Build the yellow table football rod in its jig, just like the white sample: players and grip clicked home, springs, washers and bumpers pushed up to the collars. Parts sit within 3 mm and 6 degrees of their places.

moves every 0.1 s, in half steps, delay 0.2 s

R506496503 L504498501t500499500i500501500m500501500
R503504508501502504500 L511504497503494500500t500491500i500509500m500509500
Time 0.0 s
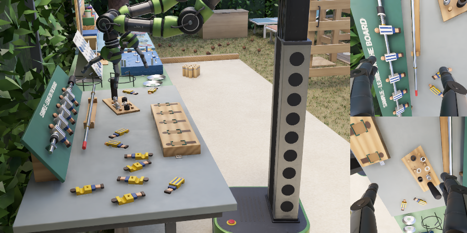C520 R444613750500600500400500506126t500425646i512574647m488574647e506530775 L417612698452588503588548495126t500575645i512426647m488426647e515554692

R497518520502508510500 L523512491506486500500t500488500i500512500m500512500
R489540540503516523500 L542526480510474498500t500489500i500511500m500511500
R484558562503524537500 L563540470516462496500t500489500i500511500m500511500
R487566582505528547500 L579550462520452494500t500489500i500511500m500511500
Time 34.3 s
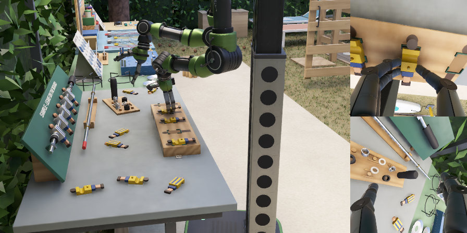C520 R435624773432571519446434552126t500425646i512574647m488574647e544578741 L490652706514599502481501598027t500522645i512478646m488478646e541578624

L506506500499500518500
Lt500495498i500505499m500504498
L503502500500500506500t500498500i500502500m500501500
Lt500501500i500499500m500499500
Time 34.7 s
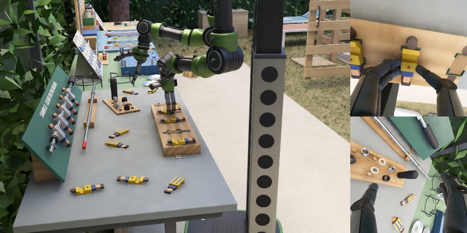C520 R435623773432571519446434551126t500425646i512574647m488574647e544578741 L490653706504600501481500598027t500522645i512478646m488479646e542578621

L501502499t500502500i500498500m500498501
Lt500503500i500497500m500496501
Lt500504500i500496500m500495501
Lm500494501
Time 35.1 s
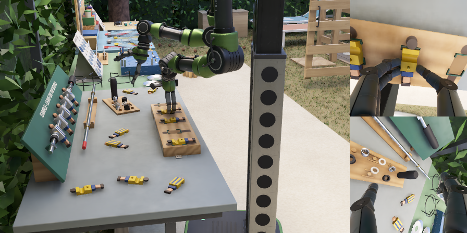C520 R435624773432571519446434551126t500425646i512574647m488574647e544578741 L490653706502600500481500598030t500524645i512476647m488478646e542578621

Lm500494501
Lm500494501
Lt500501500m500498500
Lt500502500i500499500
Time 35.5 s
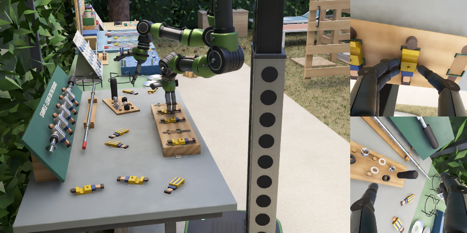C520 R435624773432571519446434552126t500425646i512574647m488574647e544578741 L490653706502600500481500598038t500528645i512473647m488473647e542578621

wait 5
L501500499
L501502499
hold
hold
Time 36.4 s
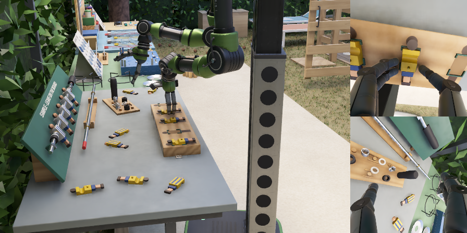C520 R435624773432571519446434552126t500425646i512574647m488574647e544578741 L490653706502600501481500598041t500530645i512472647m488471647e542578621

hold
L501480499
L500460494499504501500
L495438468494524506500
L491428435487550510500t500503500i500497500m500498500
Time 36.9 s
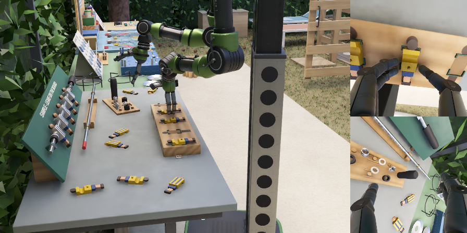C520 R435624773432571519446434552126t500425646i512574647m488574647e544578741 L490652706502600500481500598041t500530645i512472647m488471647e542578621

L483436400482574516500
L480454377478592517500
L477472360478602520500i500499500
L476484353476606519500
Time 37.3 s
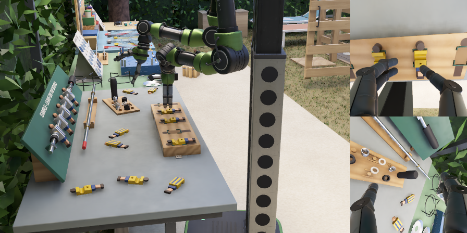C520 R435624773432571519446434552126t500425646i512574647m488574647e544578741 L488642696495600494507506600045t500532645i512470647m488470647e546577618

L476492350476606519500
L476496353478602517500
L477498357478598517500
L479500362479594516500
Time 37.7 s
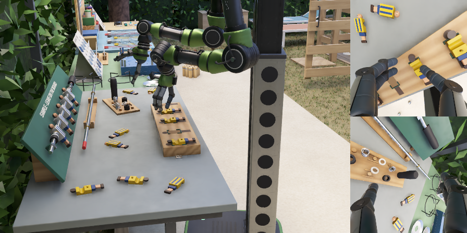C520 R435624773432571519446434551126t500425646i512574647m488574647e544578741 L483639673479597490557521579046t500532645i512469647m488469647e555575616

L482502367479590513500
L482502370479586510500
L480502374477582509500
L480502377477580506500
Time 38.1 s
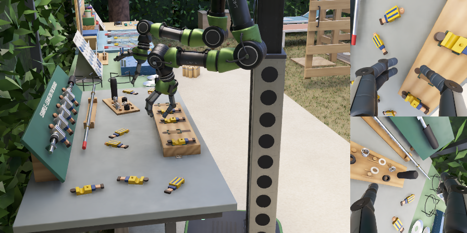C520 R435623773432571519446434551126t500425646i512574647m488574647e544578741 L479639651466594494586534539046t500532645i512469647m488469647e563573620

L479504379477580503500
L477504377479580499500
L475504374477580495500
L475504372477582492500
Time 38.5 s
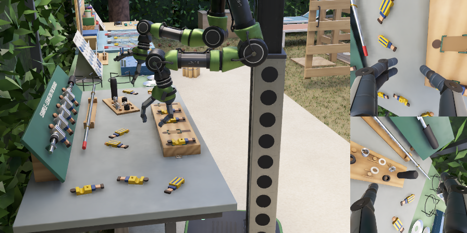C520 R435623773432571519446434551126t500425646i512574647m488574647e544578741 L475639633461592501592539495046t500532645i512469647m488469647e566573628

L473502365476586488500
L473504359476590485500
L469504349474598480500
L466506343473602479500
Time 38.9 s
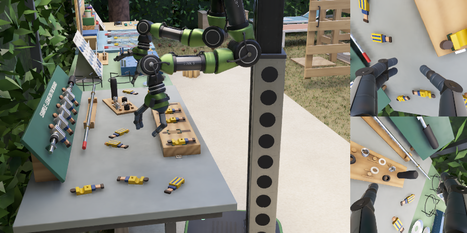C520 R435624773432571519446434551126t500425646i512574647m488574647e544578741 L470640613466594508581533451046t500532645i512469647m488469647e560575635

L466510338470610476500
L466514335469612475500
L467526342469612475500
L469536355473604476500
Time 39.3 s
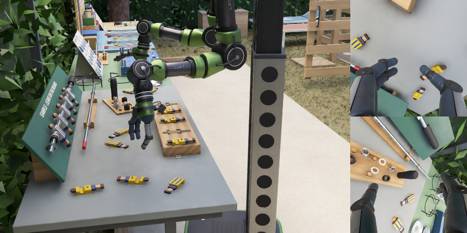C520 R435624773432571519446434551126t500425646i512574647m488574647e544578741 L465641592480597511551520416046t500532645i512469647m488469647e547578636

L476550393479580482500
L485556429484552487500
L493552465490528496500
L498542484
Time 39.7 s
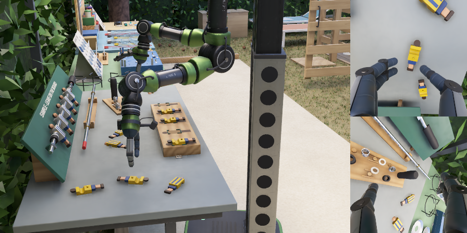C520 R435623773432571519446434551126t500425646i512574647m488574647e544578741 L461647568498600504495503400046t500532645i512469647m488469647e535578630

L500524494
hold
hold
hold
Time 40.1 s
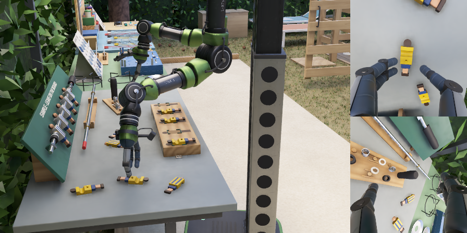C520 R435623773432571519446434551126t500425646i512574647m488574647e544578741 L460654565500600501486501401046t500532645i512469647m488469647e533578629

L501500501
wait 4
L501498501
hold
hold
L501500507499500499500
L502504513
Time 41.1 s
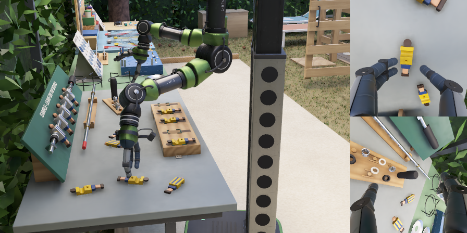C520 R435623773432571519446434551126t500425646i512574647m488574647e544578741 L460654565500600500486500401046t500532645i512469647m488469647e533578629

L502514513499498499500
L503522508
L501532504
L501536501
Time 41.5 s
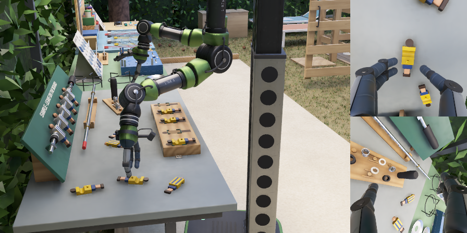C520 R435623773432571519446434551126t500425646i512574647m488574647e544578741 L460655567500600500487500401046t500532645i512469647m488469647e533578629

L501534501
L503528500
L503518500
hold
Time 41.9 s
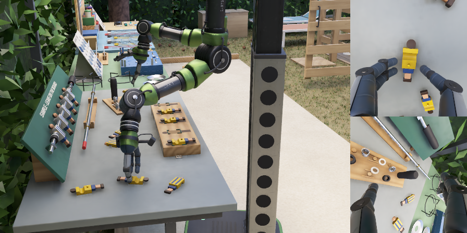C520 R435623773432571519446434551126t500425646i512574647m488574647e544578741 L460660567500600500487500401046t500532645i512469647m488469647e532578628

hold
hold
L501500501
hold
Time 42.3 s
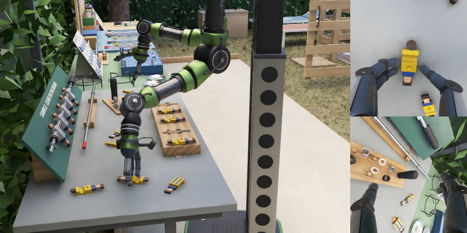C520 R435623773432571519446434551126t500425646i512574647m488574647e544578741 L460663567500600500487500401046t500532645i512469647m488469647e531578628

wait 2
Lt500492500i500508500m500508500
Lt500489500i500512500m500512500
Lt500489500i500511500m500511500
Lt500498500i500502500m500502500
Lt500496499i500503499m500503499
Lt500493498i500505498m500506498
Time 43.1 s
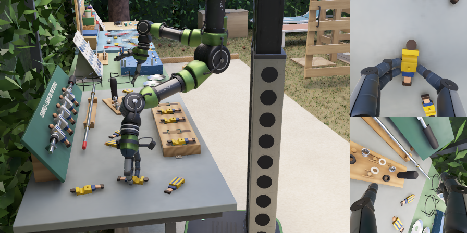C520 R435623773432571519446434551126t500425646i512574647m488574647e544578741 L460663567500600500487500401029t500524645i512478647m488478647e531578628

L501488499m500506498
L501470499t500491498i500507498m500507498
L504448518503490503500m500507498
L510428549509468508500
L517422589514444514500
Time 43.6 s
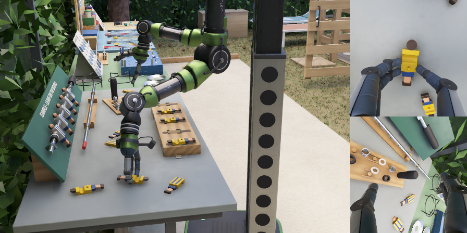C520 R435623773432571519446434551126t500425646i512574647m488574647e544578741 L460661567500600500487500401028t500523645i512478646m488478647e531578628

L523430623521424518500
L527446647524410521500
L531460659526404522500
L532470665526404520500
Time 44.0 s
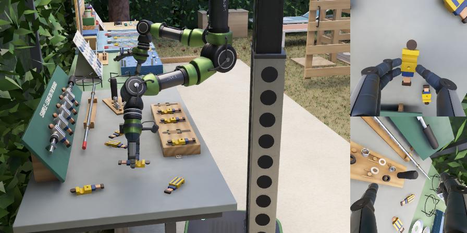C520 R435623773432571520446434551126t500425646i512574647m488574647e544578741 L461650578493600505511505401027t500523645i512478646m488478647e538578632

L532474665526404520500
L531478662527408518500
L530480658526412517500
L531482651526416514500
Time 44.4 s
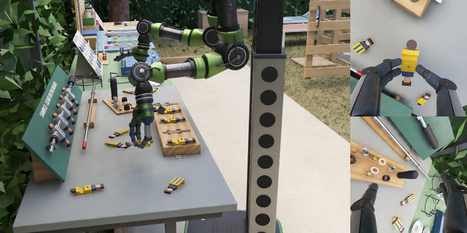C520 R435623773432571519446434551126t500425646i512574647m488574647e544578741 L465645603477597510556522420027t500523645i512478646m488478647e551577635

L528484645524420510500
L530484641524422507500
L528486637523426503500
L530486635521426498500
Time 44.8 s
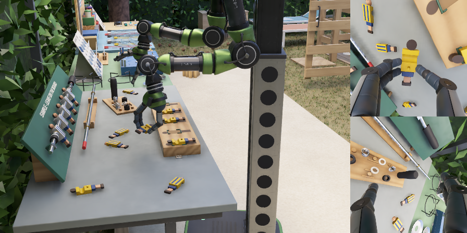C520 R435623773432571519446434551126t500425646i512574647m488574647e544578741 L469642628464593507583536457027t500523645i512478646m488478647e560575630

L528486637520426494500
L528486640518426490500
L527488644518424487500
L530488650518420484500
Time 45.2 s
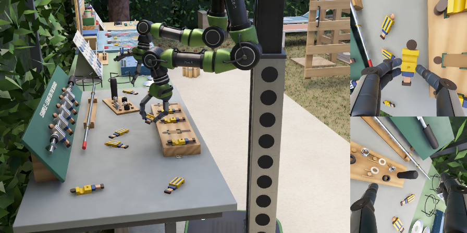C520 R435623773432571519446434551126t500425646i512574647m488574647e544578741 L472640646460592502591540492027t500523645i512478646m488478647e560575622

L530488658518416481500
L533488664518412479500
L534488668518408476500
L534490671518406476500
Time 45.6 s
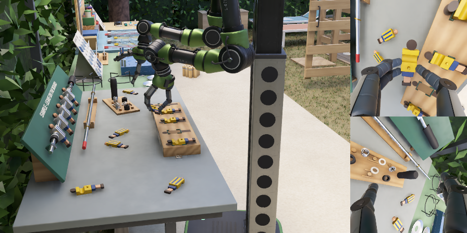C520 R435624773432571519446434551126t500425646i512574647m488574647e544578741 L476638672467594493586532539027t500523645i512478646m488478647e550577620

L534492671518404473500
L533494672518404473500
L532498671519400472500
L530508667519402472500
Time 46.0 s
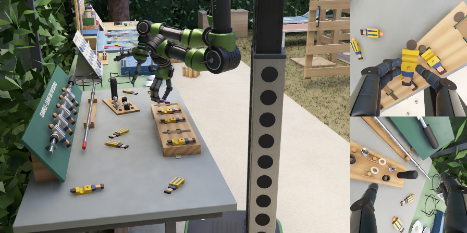C520 R435624773432571519446434551126t500425646i512574647m488574647e544578741 L481636698484598489559519579027t500523645i512478646m488478647e538578627

L526520657519404472500
L517536629518418476500
L507548588514440483500
L499552547508464491500
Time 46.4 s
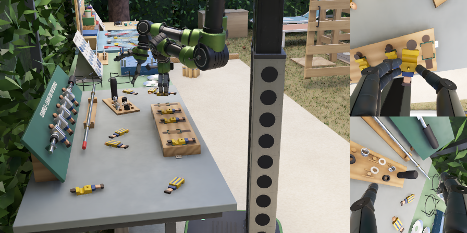C520 R435624773432571519446434552126t500425646i512574647m488574647e544578741 L485637721501600492519507598027t500523645i512478646m488478647e530578638

L496546518
L496532504
hold
L499508499
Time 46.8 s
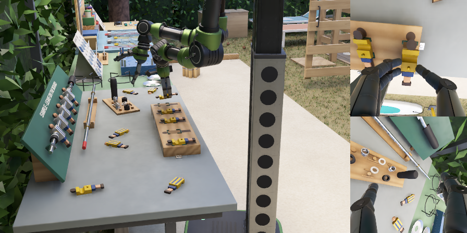C520 R435624773432571519446434552126t500425646i512574647m488574647e544578741 L487645735512599500487501599027t500523645i512478646m488478647e527577644

hold
hold
hold
hold
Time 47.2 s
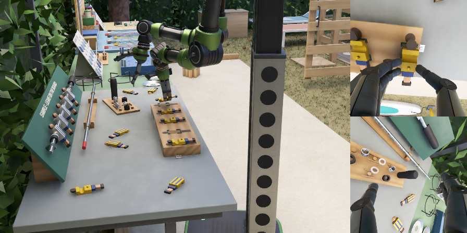C520 R435624773432571519446434552126t500425646i512574647m488574647e544578741 L486647735512599501486500599027t500523645i512478646m488478647e527577644

hold
hold
L503498497
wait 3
L501504496503498497500
L501510493504494496500
L501516493
L500516494
L500516497
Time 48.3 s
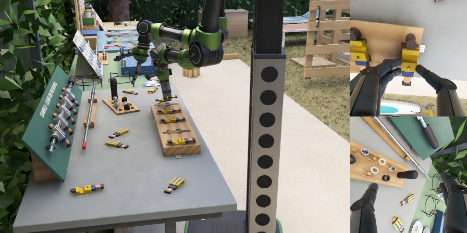C520 R435624773432571519446434552126t500425646i512574647m488574647e544578741 L486648735513599502485500599027t500523645i512478646m488478647e527577644

L500512497
L500510497499500504500
L500506497499500510500
L501508499497500517500
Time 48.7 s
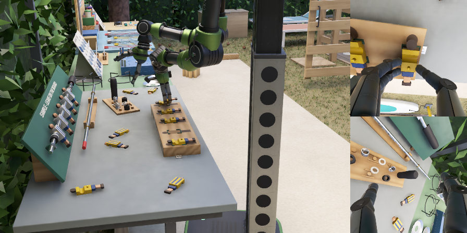C520 R435624773432571519446434552126t500425646i512574647m488574647e544578741 L486651734514599503483499599027t500523645i512478646m488478647e527577644

L506508500497500523500
L506506500499500518500
Lt500493498i500504499m500505499
Lt500498499i500501500m500502500
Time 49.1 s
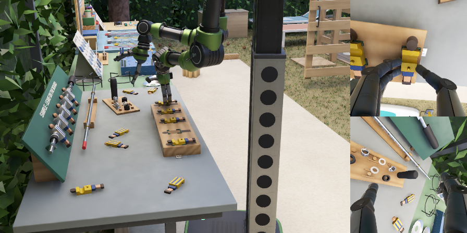C520 R435624773432571519446434552126t500425646i512574647m488574647e544578741 L486652734506600502483499599027t500523645i512478646m488478647e528577643

Lt500501500i500499500m500499500
Lt500502500i500498500m500498500
Lt500503500i500497500m500496500
Lt500504500i500496500m500495500
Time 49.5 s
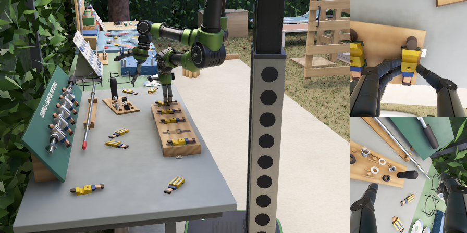C520 R435624773432571519446434552126t500425646i512574647m488574647e544578741 L486652734502600502483499599029t500524645i512478646m488478647e529578642

Lt500504500i500496500m500495500
Li500497500m500497500
Li500498500
hold
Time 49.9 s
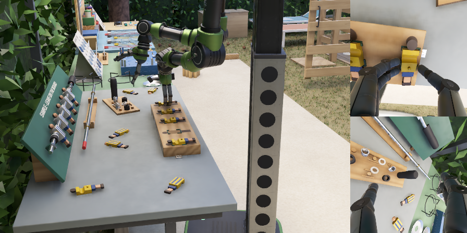C520 R435624773432571519446434552126t500425646i512574647m488574647e544578741 L486652734502600502483498599038t500528645i512474646m488473647e529578642

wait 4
L503498497499504501500
L501498496497506503500
hold
hold
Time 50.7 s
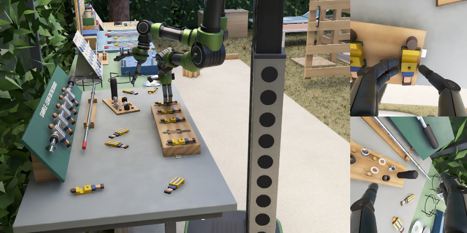C520 R435624773432571519446434552126t500425646i512574647m488574647e544578741 L486652734501600502484499599041t500529645i512472646m488472647e529578642

hold
hold
Lt500492500i500508500m500505500
Lt500490500i500510500
Lt500495500i500505500m500505500
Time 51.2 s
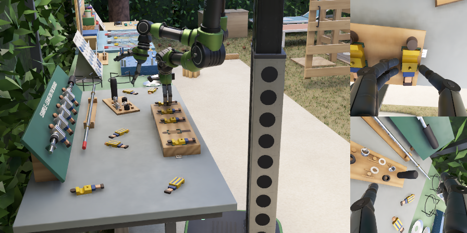C520 R435624773432571519446434552126t500425646i512574647m488574647e544578741 L486652734501600501486500599040t500529646i512472646m488472647e529577642

Lt500500499i500500499m500505500
Lm500506500
Lt500496499i500503499m500501499
Lt500491498i500506499m500502498
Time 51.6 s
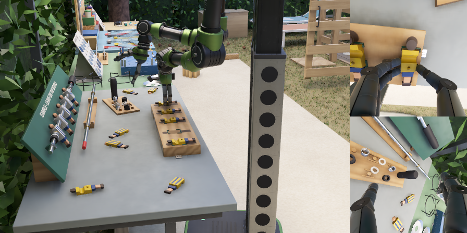C520 R435624773432571519446434552126t500425646i512574647m488574647e544578741 L486652734501600501486500599031t500524645i512477646m488477647e529577642

Lm500503498
L501494499
L501488499i500506499m500505499
L503476500501500493500t500494499
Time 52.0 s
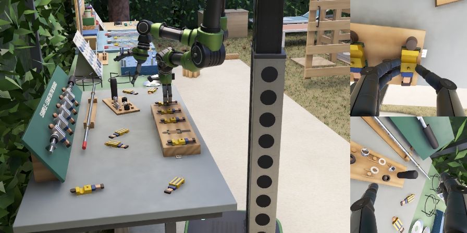C520 R435624773432571519446434552126t500425646i512574647m488574647e544578741 L486652734501600501486500599028t500522645i512477646m488477646e529577642

L507462504503500480500
L507464504503500475500
L503478503
L500492500
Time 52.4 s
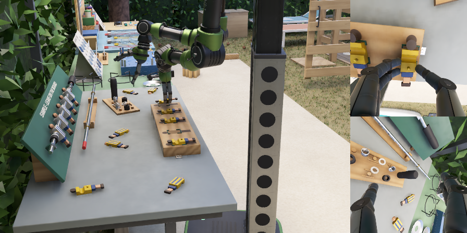C520 R435624773432571519446434552126t500425646i512574647m488574647e544578741 L486650734504600501486500599028t500522645i512477647m488477646e528577642

L500500497
hold
hold
hold
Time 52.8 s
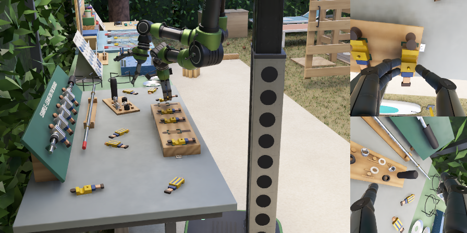C520 R435624773432571519446434552126t500425646i512574647m488574647e544578741 L486647735512599502486500599028t500522646i512477647m488477646e527577644

hold
L500506497506496503500
L499514496511492506500
L499518496511492506500
L497518497
L499516499
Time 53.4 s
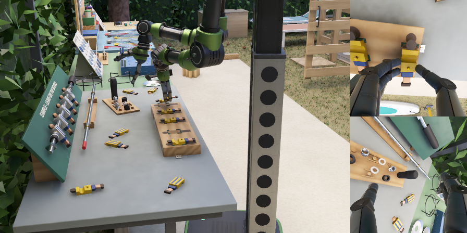C520 R435624773432571519446434552126t500425646i512574647m488574647e544578741 L486648735511599504484498599028t500522646i512477647m488477646e528577642

L500514497
L500510497501500504500
L499506499500500508500
L501508499497500517500
